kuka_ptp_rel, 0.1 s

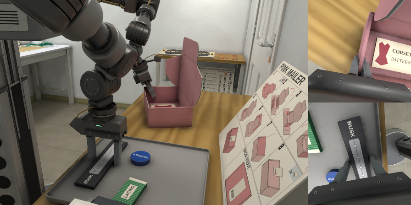R joints 79 54 -122 125 -58 -28 82, 329 -346 18, 0 0 -100, -96 29 0, 60. L joints 82 10 -119 112 -72 -43 17, 470 116 43, 42 3 -91, 7 -100 0, 9. Torso joints 776. Base. Camera 430 -897 383, 4 94 -35, 100 -4 3

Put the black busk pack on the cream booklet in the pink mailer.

R: PTP_REL {A1 -0.04, A2 -0.07, A3 -0.01, A4 -0.06, A5 0.00, A6 0.02, A7 0.02}
R: GRIP(56.8)
L: GRIP(0.0)
